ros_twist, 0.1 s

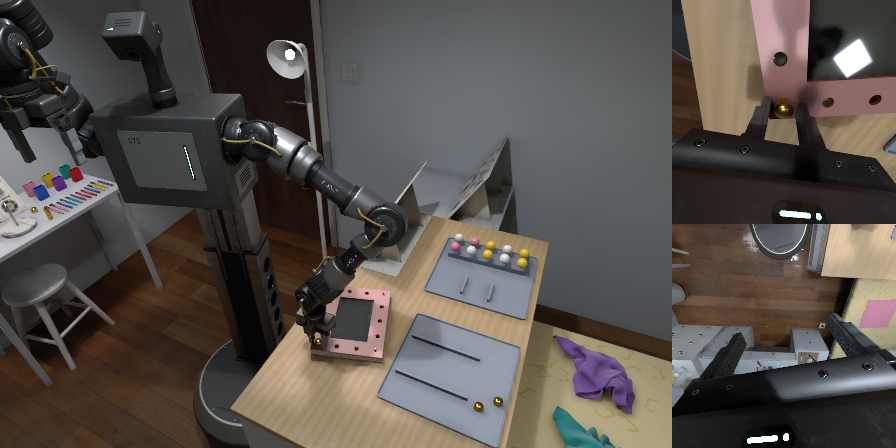R 383 -51 742, 0 0 -100, 0 100 0, 110. L 205 389 44, 1 0 -100, 27 96 0, 33. Base. Camera 1014 683 1100, -78 -20 -59, -21 98 -6

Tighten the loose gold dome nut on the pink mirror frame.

right_twist: {linear: {x: 0.000, y: 0.000, z: 0.000}, angular: {x: 0.00, y: 0.00, z: 0.00}}
right_gripper: {position: 0.110}
left_twist: {linear: {x: 0.000, y: 0.000, z: 0.000}, angular: {x: 0.00, y: 0.00, z: 0.00}}
left_gripper: {position: 0.012}
cmd_vel: {linear: {x: 0.000, y: 0.000}, angular: {z: 0.00}}
